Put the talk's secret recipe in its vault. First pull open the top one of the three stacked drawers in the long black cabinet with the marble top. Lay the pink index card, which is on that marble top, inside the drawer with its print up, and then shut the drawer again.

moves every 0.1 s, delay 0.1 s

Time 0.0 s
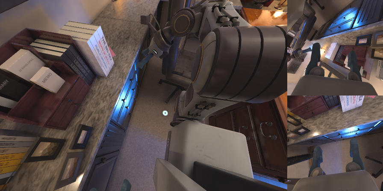C564 R499575328435576504521513597072e530525271 L481578225499570571407525474072e479555128 E425564

hold
B499497502
B498491506
B496481512
B494470518
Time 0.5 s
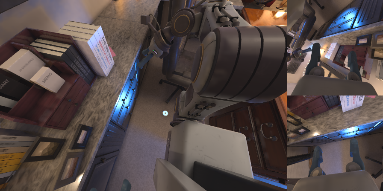C564 R499575327435576504521513597072e530525271 L481578225499570571407525474072e479555128 E425564

B492460524
B490452529
B489445534
B488439538
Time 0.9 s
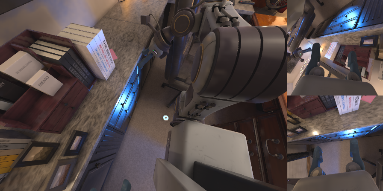C564 R499575327435576504521513597072e529525269 L481578225499570571407525474072e477555126 E425564

B488434541
B487430543
B487428544
B487428544
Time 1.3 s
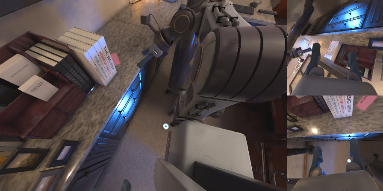C564 R499575328435576504521513597072e529525268 L481578225499570571407525474072e476555126 E425564

B487430543
B487433541
B488437539
B489442536
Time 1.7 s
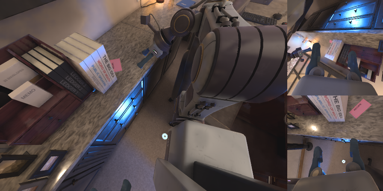C564 R499575328435576504521513597072e529525268 L481578225499570571407525474072e476555126 E425564

B490449531
B491457526
B493466521
B495476515
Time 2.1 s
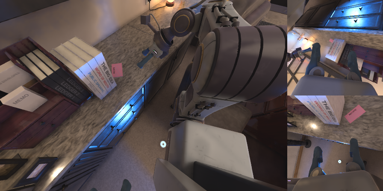C564 R499575328435576504521513597072e529525270 L481578225499570571407525474072e478555127 E425564

B497486509
hold
hold
hold
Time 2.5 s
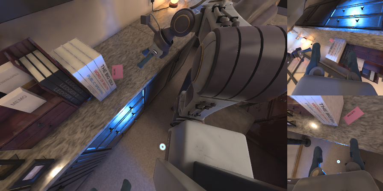C564 R499575328435576504521513597072e530525271 L481578225499570571407525474072e479555128 E425564

hold
hold
hold
hold
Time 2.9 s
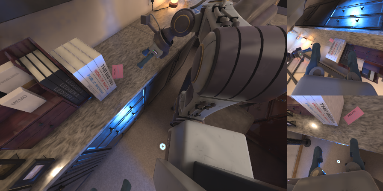C564 R499575328435576504521513597072e530525271 L481578225499570571407525474072e479555128 E425564

E506500
E526500
E556500
E582500
E590500
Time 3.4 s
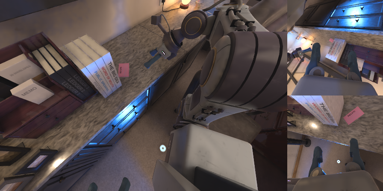C564 R510575327436576512533513593072e535525267 L480578228508570571404525486072e467555131 E432564

E575500
hold
hold
hold
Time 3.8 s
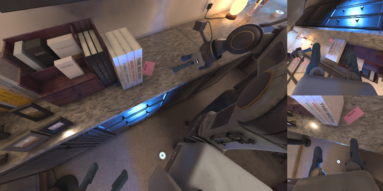C564 R537575320442576530559513580072e543525256 L479578234528570565404525515072e439555146 E449564

hold
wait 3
R500499500 L500499500
R500495500e500495500 L500495500e500495500
R500488500e500488500 L500488500e500488500
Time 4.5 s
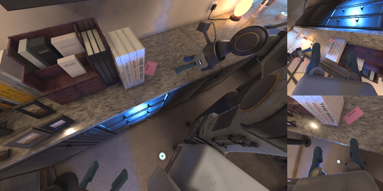C564 R538575320443576531560513579072e543525256 L479578235529570565405525516072e437555147 E449564

R500480500e500480500 L500479500e500479500
R500472500e501474499 L500472500e501473500
R500466500e502471498 L500466500e501470500
R500466500e502470499 L500467500e501469500
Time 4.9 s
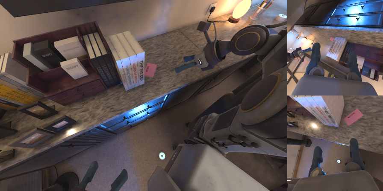C564 R538574320443576531560513579072e544526255 L479577235529570565404525516072e437556147 E449564

R500467500e501470499 L500467500e501469500
R500469500e501470500 L500469500e500470500
R500471500e500470500 L500471500e500471500
R500471500e500470500 L500471500e500471500
